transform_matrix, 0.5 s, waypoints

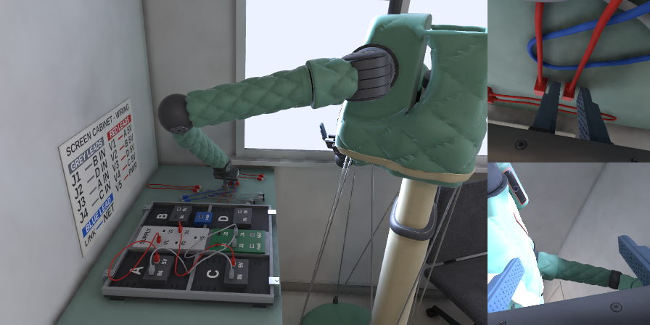R 244 -190 1178, 20 47 86, 98 -15 -14, 110. L 668 -13 880, 16 -62 -76, 97 26 -1, 21. Base. Camera -108 1272 1664, 44 -80 -41, -88 -48 1
right matrix: -0.060 0.979 0.197 0.244 -0.871 -0.148 0.468 -0.190 0.487 -0.144 0.862 1.178; gripper: 0.110
left matrix: -0.202 0.966 0.162 0.668 0.737 0.258 -0.624 -0.013 -0.645 -0.007 -0.764 0.880; gripper: 0.021
base: 0.000 0.000 0.000

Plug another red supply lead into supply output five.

right matrix: -0.064 0.977 0.204 0.244 -0.872 -0.155 0.464 -0.189 0.485 -0.148 0.862 1.178
left matrix: -0.202 0.966 0.162 0.668 0.738 0.258 -0.623 -0.012 -0.644 -0.006 -0.765 0.880; gripper: 0.000
base: 0.000 0.000 0.001
